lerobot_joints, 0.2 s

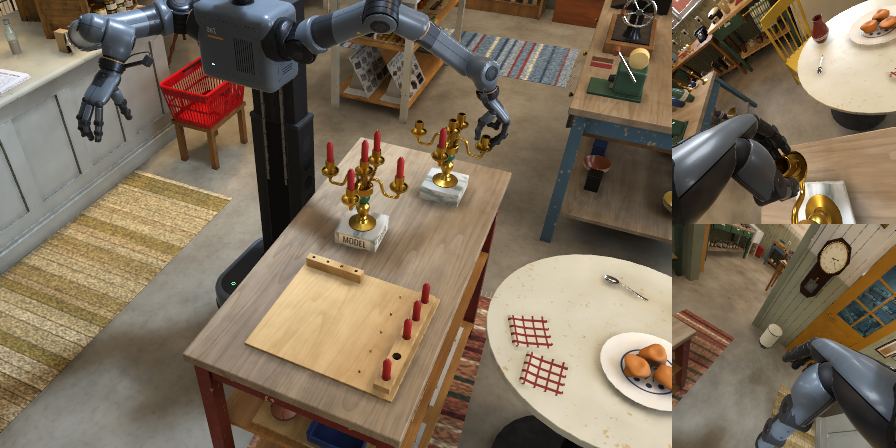R joints 79 45 -47 90 -123 91 -127, 606 -25 424, 0 0 -100, 100 0 0, 96, tips 17 -13 122, 29 106 123, 6 107 125, -18 107 121. L joints -24 125 -106 90 57 35 150, -109 759 241, 14 -28 -95, 48 -82 31, 35, tips 16 -21 123, 26 -73 125, 6 -73 125, -13 -41 66. Torso joints 794. Base. Camera 1508 1141 1205, -68 -38 -63, -49 87 0
{"right_j1.pos": 79.1, "right_j2.pos": 44.8, "right_j3.pos": -47.4, "right_j4.pos": 89.6, "right_j5.pos": -122.8, "right_j6.pos": 91.3, "right_j7.pos": -127.1, "right_grip.pos": 100, "right_thumb_x.pos": 16.9, "right_thumb_y.pos": -12.7, "right_thumb_z.pos": 121.9, "right_index_x.pos": 29.1, "right_index_y.pos": 106.0, "right_index_z.pos": 123.5, "right_middle_x.pos": 5.6, "right_middle_y.pos": 107.0, "right_middle_z.pos": 124.6, "right_ring_x.pos": -18.0, "right_ring_y.pos": 106.8, "right_ring_z.pos": 121.1, "left_j1.pos": -24.1, "left_j2.pos": 125.1, "left_j3.pos": -106.2, "left_j4.pos": 90.5, "left_j5.pos": 57.4, "left_j6.pos": 35.3, "left_j7.pos": 150.1, "left_grip.pos": 37, "left_thumb_x.pos": 16.4, "left_thumb_y.pos": -21.1, "left_thumb_z.pos": 123.4, "left_index_x.pos": 25.9, "left_index_y.pos": -72.7, "left_index_z.pos": 124.6, "left_middle_x.pos": 5.6, "left_middle_y.pos": -72.8, "left_middle_z.pos": 124.8, "left_ring_x.pos": -13.1, "left_ring_y.pos": -40.6, "left_ring_z.pos": 66.3, "t1.pos": 794.4, "forward.pos": 0.0, "left.pos": 0.0, "turn_left.pos": 0.0}

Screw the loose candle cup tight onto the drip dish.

{"right_j1.pos": 79.1, "right_j2.pos": 44.8, "right_j3.pos": -47.4, "right_j4.pos": 89.7, "right_j5.pos": -122.8, "right_j6.pos": 91.3, "right_j7.pos": -127.1, "right_grip.pos": 100, "right_thumb_x.pos": 16.8, "right_thumb_y.pos": -12.7, "right_thumb_z.pos": 121.9, "right_index_x.pos": 29.1, "right_index_y.pos": 105.9, "right_index_z.pos": 123.5, "right_middle_x.pos": 5.6, "right_middle_y.pos": 107.0, "right_middle_z.pos": 124.6, "right_ring_x.pos": -18.0, "right_ring_y.pos": 106.8, "right_ring_z.pos": 121.1, "left_j1.pos": -24.0, "left_j2.pos": 125.1, "left_j3.pos": -106.4, "left_j4.pos": 90.4, "left_j5.pos": 57.5, "left_j6.pos": 35.5, "left_j7.pos": 149.4, "left_grip.pos": 26, "left_thumb_x.pos": 16.4, "left_thumb_y.pos": -26.0, "left_thumb_z.pos": 123.4, "left_index_x.pos": 25.9, "left_index_y.pos": -67.7, "left_index_z.pos": 124.6, "left_middle_x.pos": 5.6, "left_middle_y.pos": -66.8, "left_middle_z.pos": 124.8, "left_ring_x.pos": -13.3, "left_ring_y.pos": -40.4, "left_ring_z.pos": 65.7, "t1.pos": 794.4, "forward.pos": -0.1, "left.pos": 0.0, "turn_left.pos": 0.0}
